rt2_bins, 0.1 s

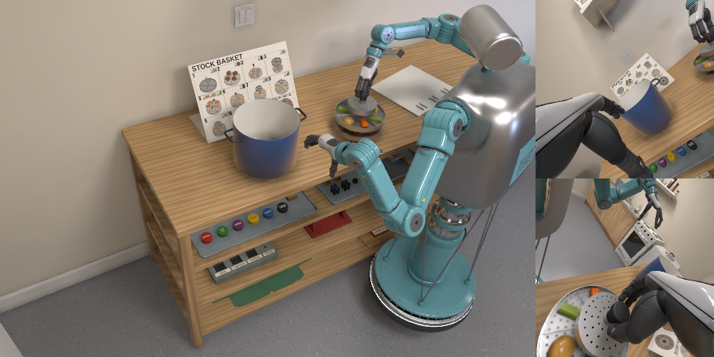R 467 30 1013, 0 -1 -100, -14 99 -1, 42, tips 15 18 124, 24 75 125, 7 76 125. L 292 520 1092, 34 -6 -94, -93 16 -34, 96, tips 15 12 123, 21 -106 124, 4 -106 125. Base. Camera -350 1477 2128, 47 -53 -70, -72 -69 3

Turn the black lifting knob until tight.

0 128 128 128 128 128 167 141 128 128 128 128 128 128 128 128 128 128 128 128 128 128 128 0 128 128 128 128 128 128 128 128 128 128 128 128
